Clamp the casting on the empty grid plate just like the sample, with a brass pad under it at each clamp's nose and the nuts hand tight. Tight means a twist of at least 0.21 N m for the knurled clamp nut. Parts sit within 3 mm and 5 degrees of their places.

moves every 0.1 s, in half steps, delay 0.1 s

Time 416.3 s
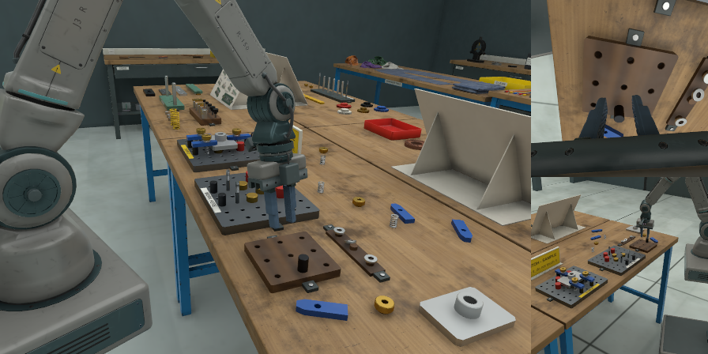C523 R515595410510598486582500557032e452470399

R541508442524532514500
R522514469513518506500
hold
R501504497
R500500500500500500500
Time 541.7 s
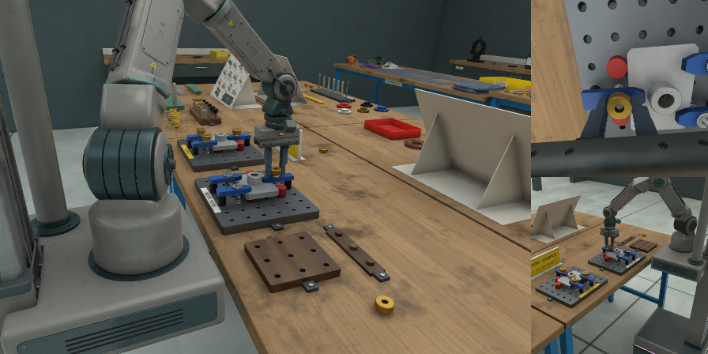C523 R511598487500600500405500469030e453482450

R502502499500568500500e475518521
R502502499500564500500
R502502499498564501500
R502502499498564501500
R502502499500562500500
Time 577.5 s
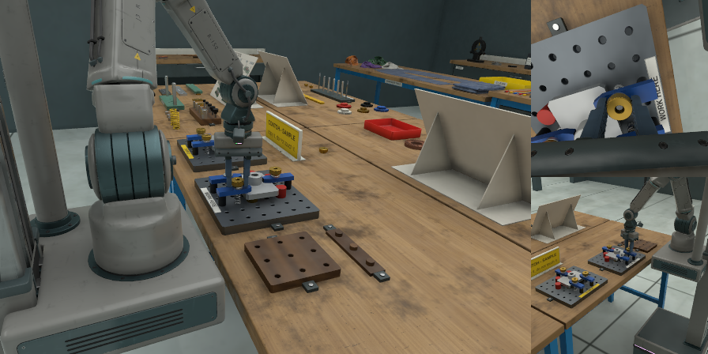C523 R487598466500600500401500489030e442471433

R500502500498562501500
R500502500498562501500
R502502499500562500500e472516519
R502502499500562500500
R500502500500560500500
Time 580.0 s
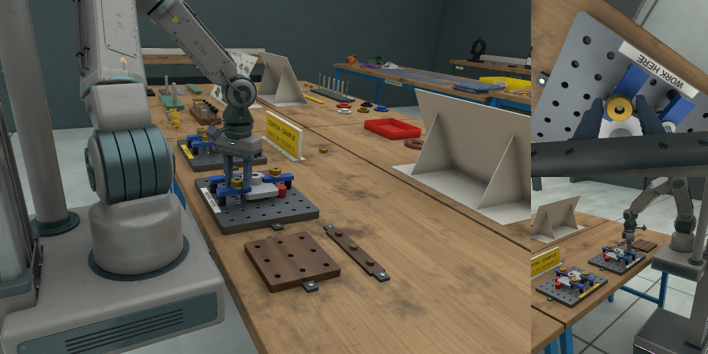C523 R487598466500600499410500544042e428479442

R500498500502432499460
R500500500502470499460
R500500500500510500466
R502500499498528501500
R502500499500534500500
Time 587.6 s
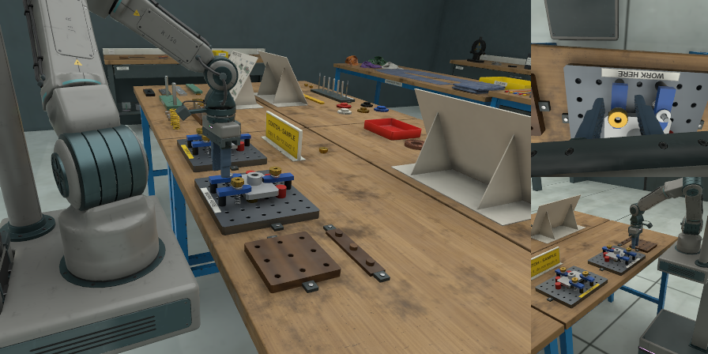C523 R477588462500600500449500586039e406483437

B501500522
R498500501 B500500529
R498500501 B500500537
B500500544
B500500551
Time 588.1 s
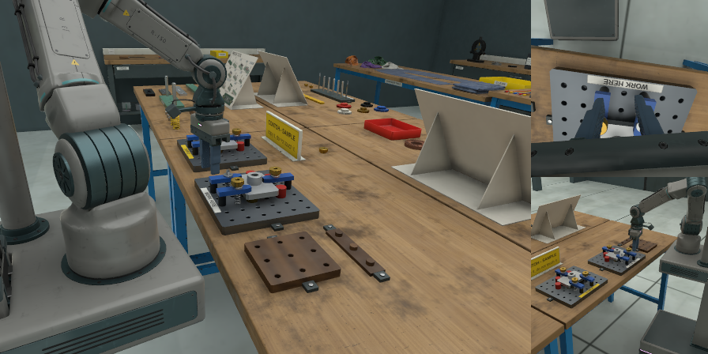C523 R469588467500600500440500580039e402483436

B499500556
B499500562
B500500567
B500500572
R500500500 B500500576
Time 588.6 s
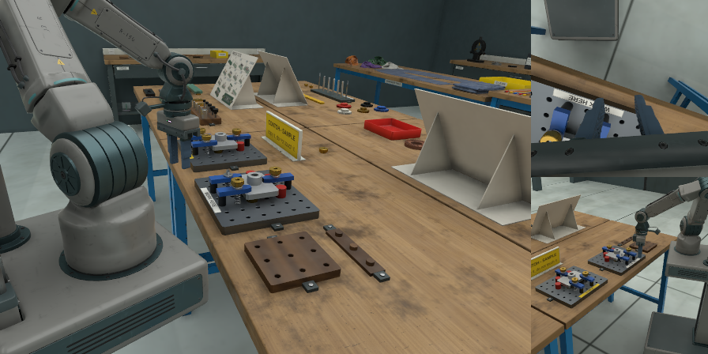C523 R448588474500600500424500565039e390483429

B500500580
B500500583
R500500500 B500500585
B500500586
B499500588
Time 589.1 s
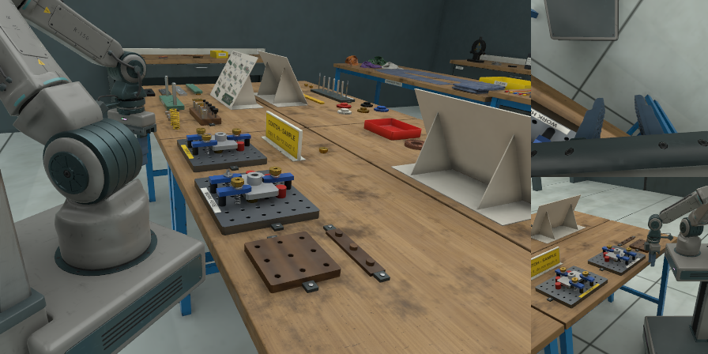C523 R419588476500600500408500540039e377483416

B499500588
B500500588
B500500587
B500500585
B500500583
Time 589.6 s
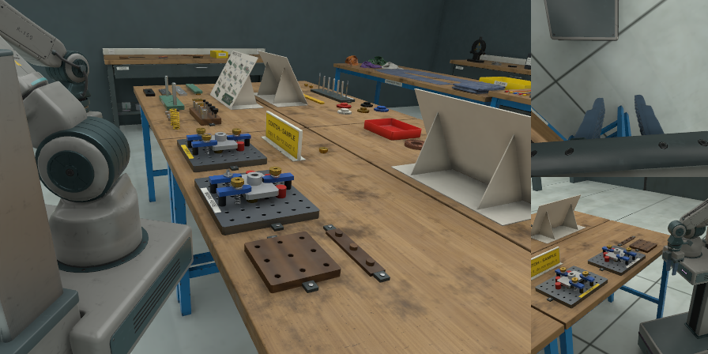C523 R388588468500600500400500509039e367483398

B500500580
B500500576
B499500572
B499500567
B500500562
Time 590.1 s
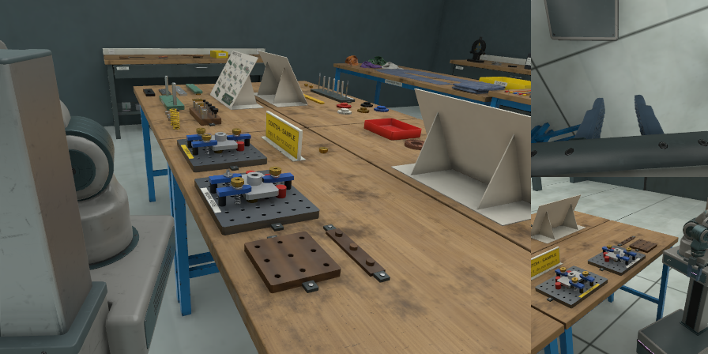C523 R365588454500600500402500481039e364483380

B500500556
B500500550
B500500544
B500500537
R501500502 B500500530
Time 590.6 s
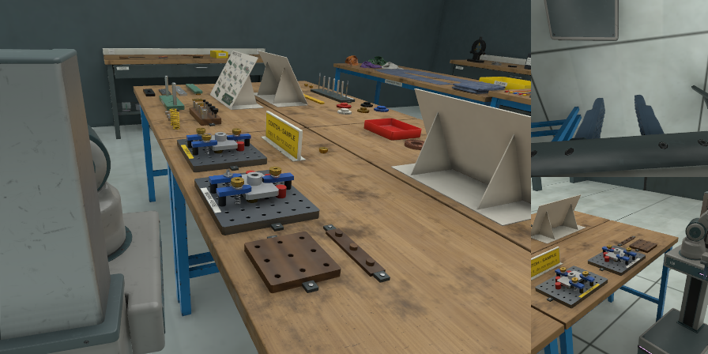C523 R351588441500600500407500463039e365483367

B500500522
B500500515
R501500502 B500500507
B502500502
B509500501
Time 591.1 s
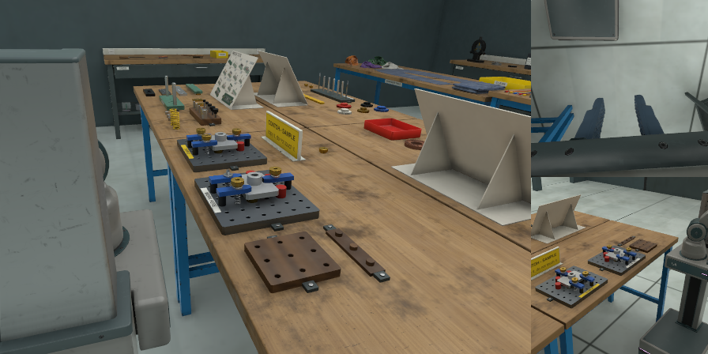C523 R348588436500600500409500457039e366483363

B518500501
B528500502
B536500503
B544500504
B551500505
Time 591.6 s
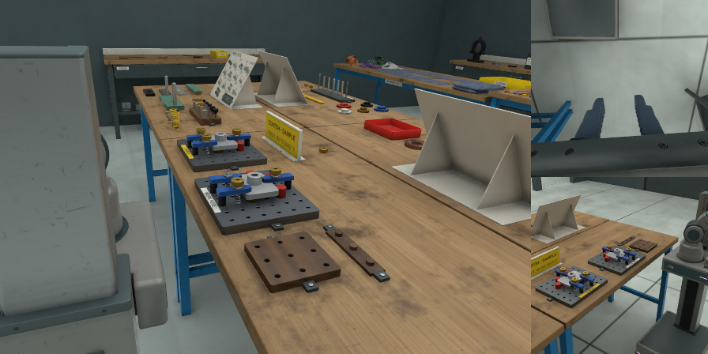C523 R343588447500600500410500457039e362483373

B558500506
B563501507
B567501508
B570501507
B572500506
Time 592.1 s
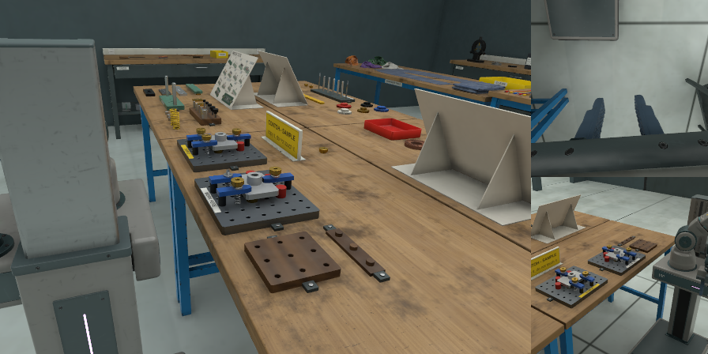C523 R330588476500600500411500454039e352483400

B572500507
B571501508
B569501509
B566501507
B562500505
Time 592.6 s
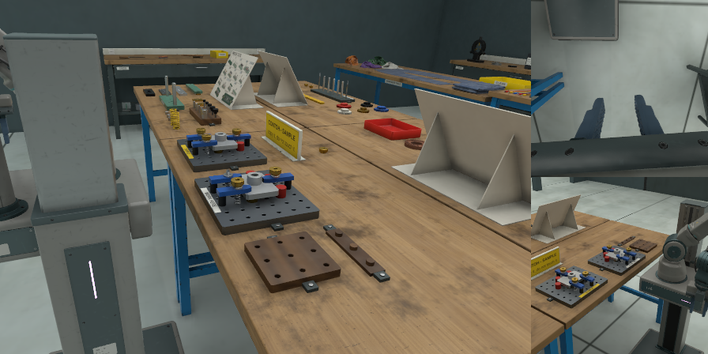C523 R314588508500600500412500452039e338483433

B557500505
B550500505
B542500506
B534500504
B525500503
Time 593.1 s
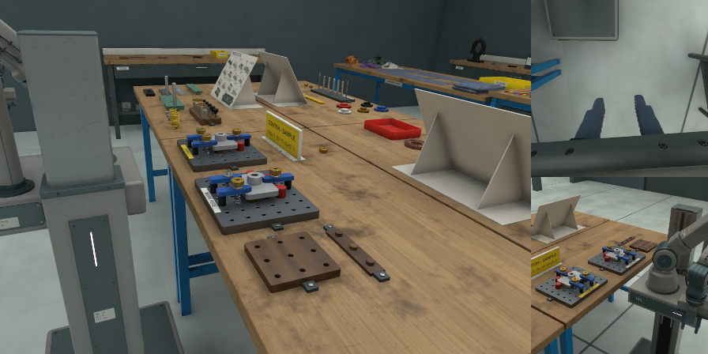C523 R302588531500600500413500450039e327483458

B516500502
B507500501
B502500498
B501500492
B501500484
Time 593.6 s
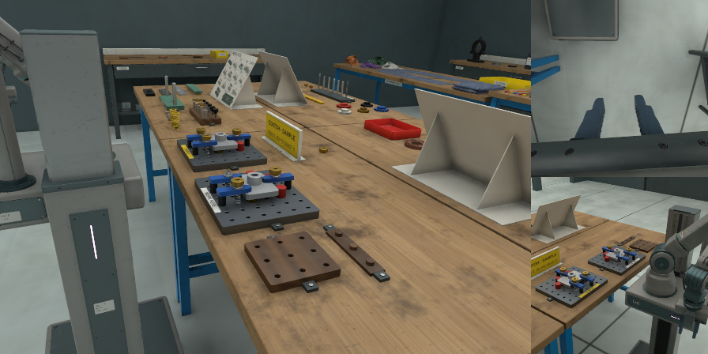C523 R300588536500600500413500450039e324483465

B502500476
R503500501 B503500470
B504500464
R501500502 B505500458
B505500452
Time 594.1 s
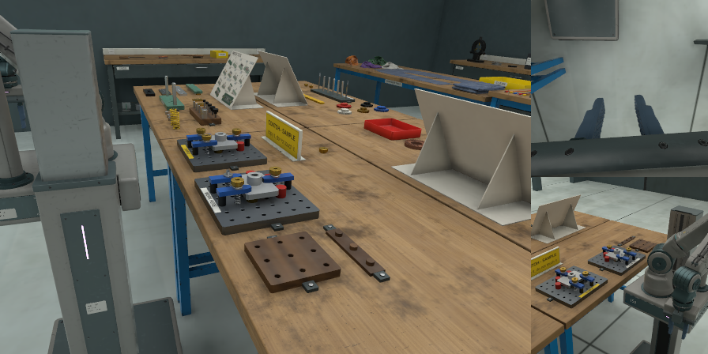C523 R305588546500600500409500459039e322483471

B505500447
R501500502 B506500442
B507500437
B508500431
B508500426
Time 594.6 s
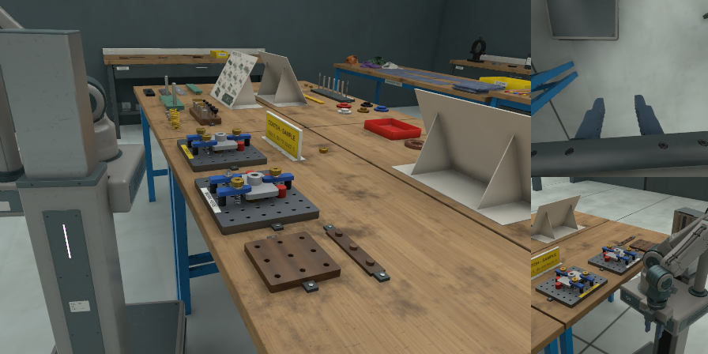C523 R318588564500600500402500479039e319483487

R500500500500502500500 B508500423
B508500420
B509499417
R503498501 B509499414
B509499412
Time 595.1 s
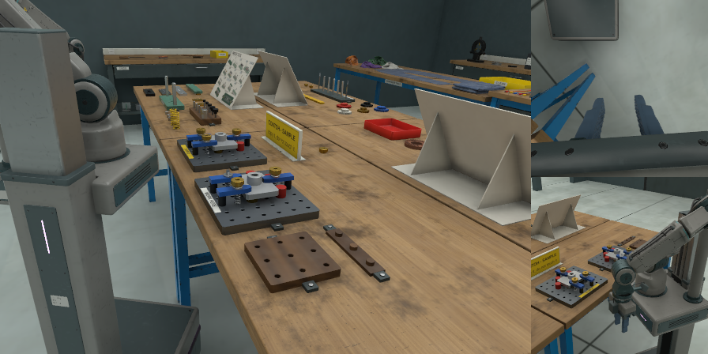C523 R342588584500600500400500508039e321483509

R502500499 B509499411
B510499411
B510499411
B509499411
B509499411
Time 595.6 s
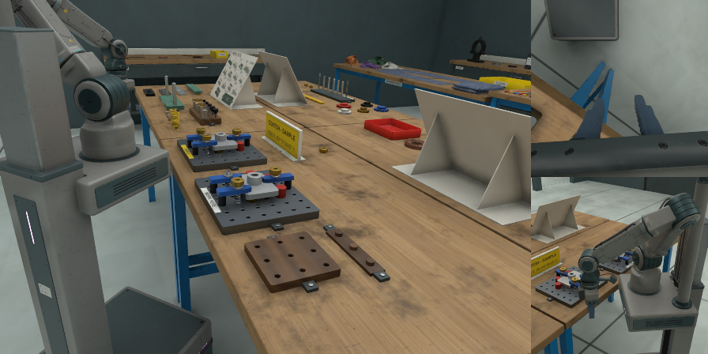C523 R375588596500600500408500539039e331483532

B509499413
B509499416
B509499419
B508499422
B508499425
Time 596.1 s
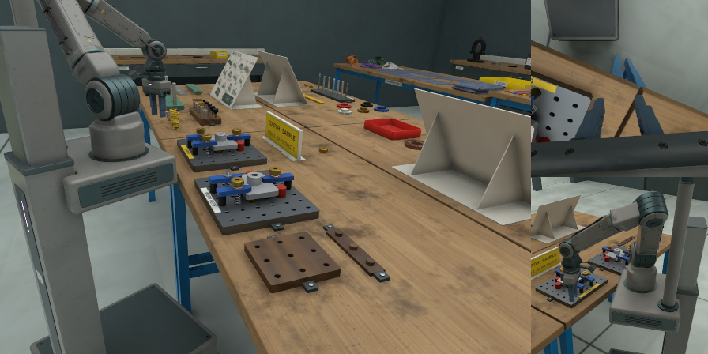C523 R408588598500600500424500565039e347483551

B508499429
B507499434
R500500500 B506499439
B506499444
B506500450
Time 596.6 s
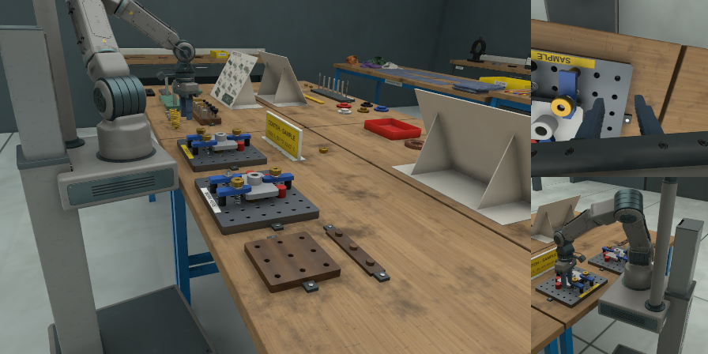C523 R433588593500600500443500582039e363483562

R500500500 B505500456
B504500461
B503500467
B502500474
R498500501 B502500481
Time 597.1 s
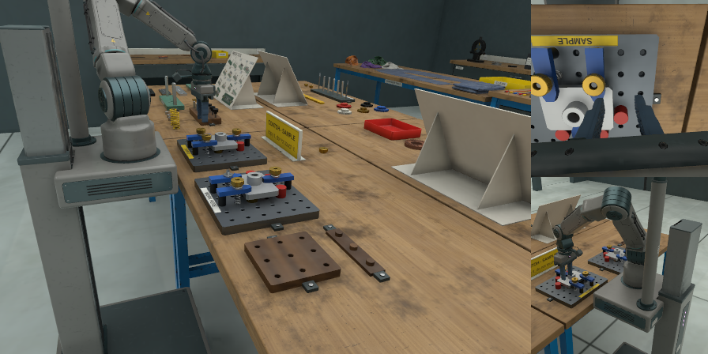C523 R448588586500600500455500589039e375483566

R498500501500498500500 B501500488
R498500501 B501500494
hold
hold
hold
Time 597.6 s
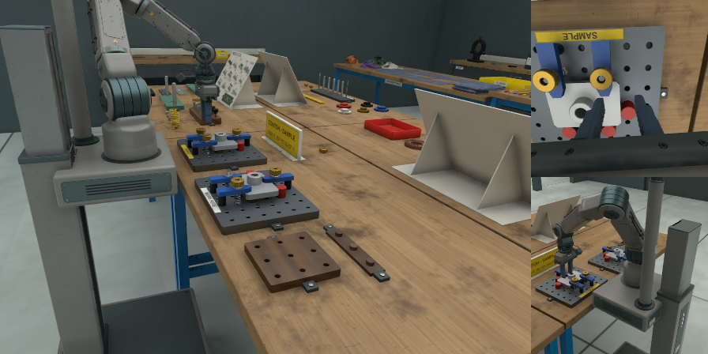C523 R451588585500600500457500590039e378483567

R507488500500496500500
R519474501500486500500
R549452502500466500500
R579440501500446500500
R609454502502428499500
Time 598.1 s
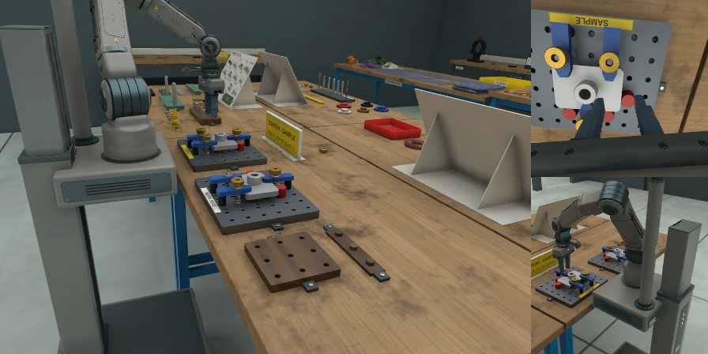C523 R458581585500600499442500582039e381481565

R626476502502416499505
R634490504502410499500
R635496506502408499500
R635498503501408497500
R635500503501408497500
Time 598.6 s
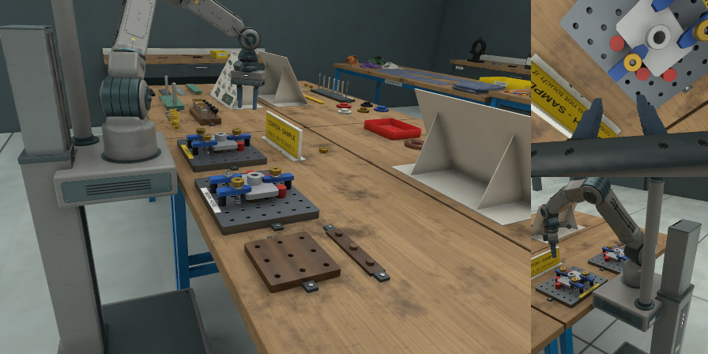C523 R491576586500600500401500517044e411477567

R634500504502408499500e613538511
R634502504502408499500
R634502504502408499500
R635506503502408499500
R634524504501408497500
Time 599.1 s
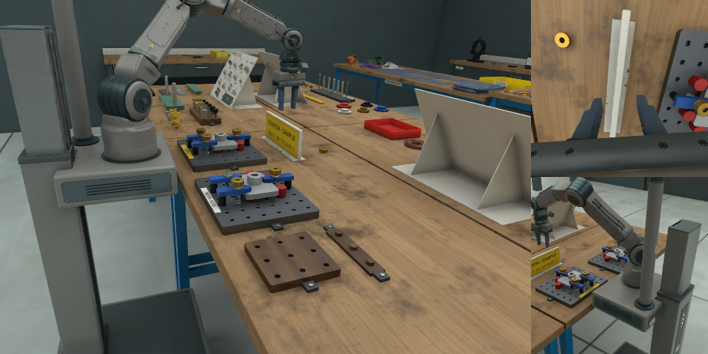C523 R526576587500600500422499438044e442487568

R630548506501412497500
R611576505502424499500
R588594505502438499500
R553592504502460499500
R524580505502480499500
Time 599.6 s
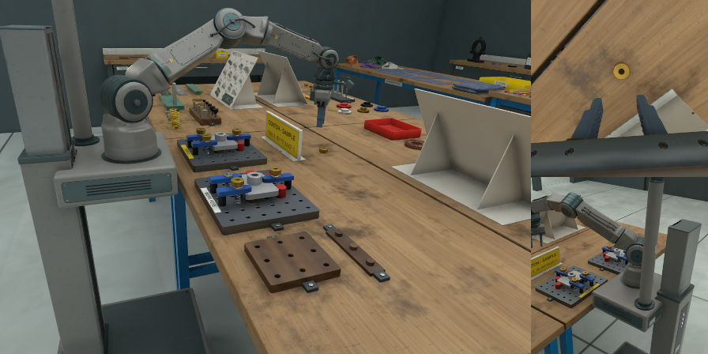C523 R555593587499600500478500402044e471510564

R506554503e510532513
R500530504e501518513
R499510503499500498500e500506507
hold
R500500500
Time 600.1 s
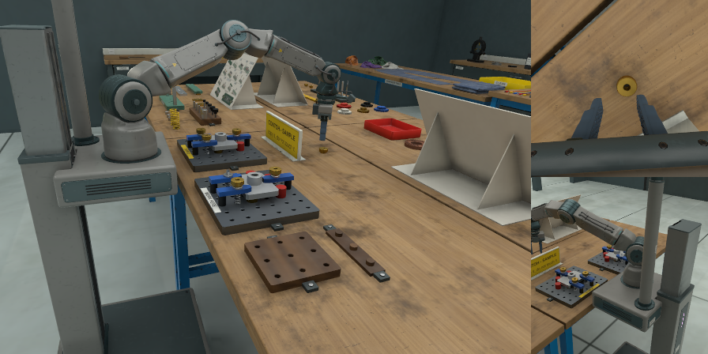C523 R557602588500600500484500401044e476518566

hold
R500502500
R501512495
R503524489
R505532485500502500500
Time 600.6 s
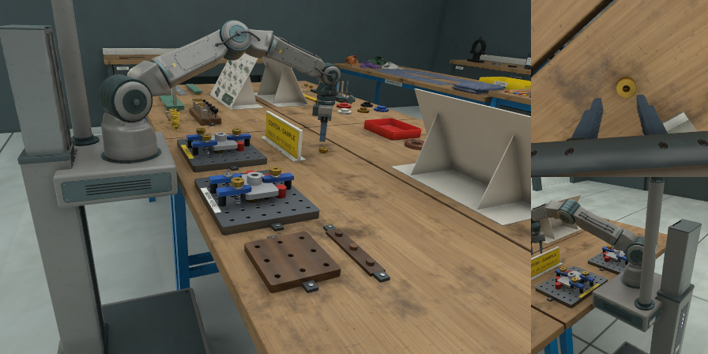C523 R557604587500600500484500401044e476518566

R506532483
R503530489
R501528497
R500524500
R500518500
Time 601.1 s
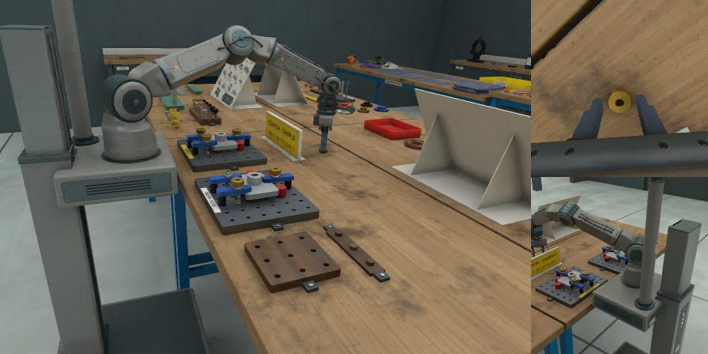C523 R558612585500600500483500402044e478522565

R500512500
R500508500
R500504500
R500502500500500500460
R500500500500500500460
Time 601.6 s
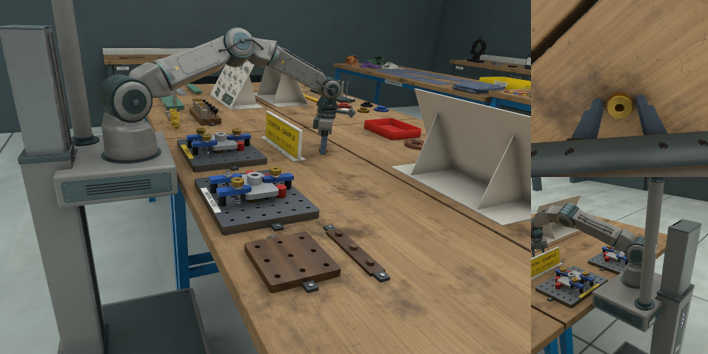C523 R558615585500600500483500402044e478523565

R500500500500500500465
hold
R500498500
R500488500
R500474500
R497446499
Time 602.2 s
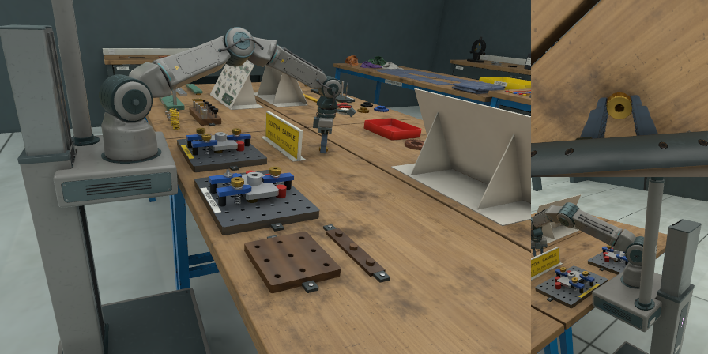C523 R558613585500600500483500402030e478523565

R495420496500496500500
R486404483500488500500
R472402463500476500500
R452402436500458500500
R434402413500442500500
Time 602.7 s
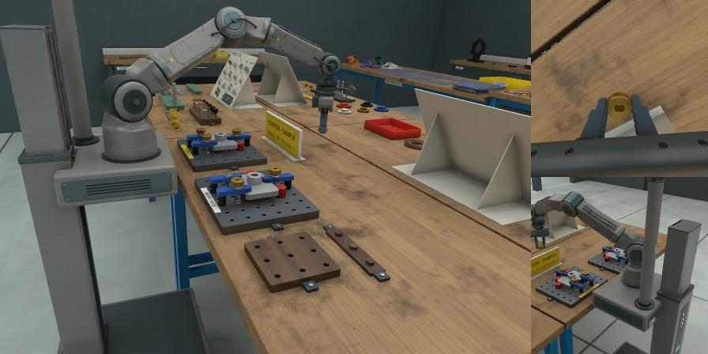C523 R554592580501600500495500400030e473509562

R422408400500432500500e428384440
R419422394498428501500
R418452393498426501500
R418478393498426501500
R416494394498428501500
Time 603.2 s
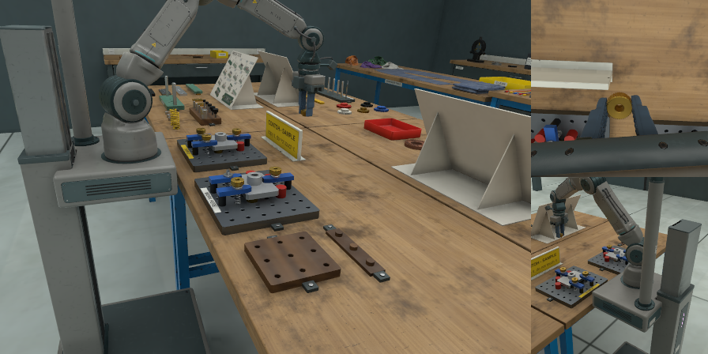C523 R534573553501600501555500417030e455480545

R417498395498428501500
R419500394498426501500
R419500392500426500500
R419500394499428498500
R417500395499428498500
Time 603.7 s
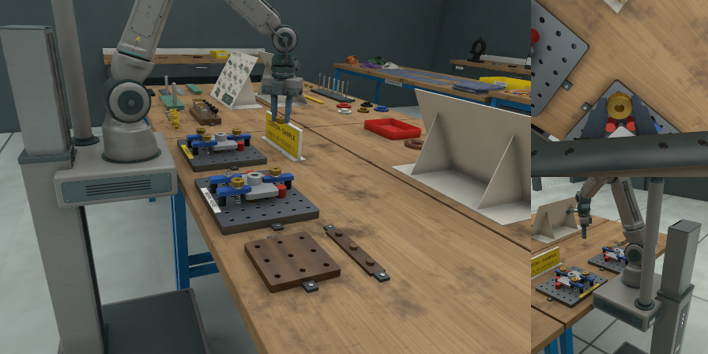C523 R512573525500600501595500469030e440466525

R417504395498428501500
R419512394498428501500
R421534395498428501500
R421554398498428501500
R430568411499436498500
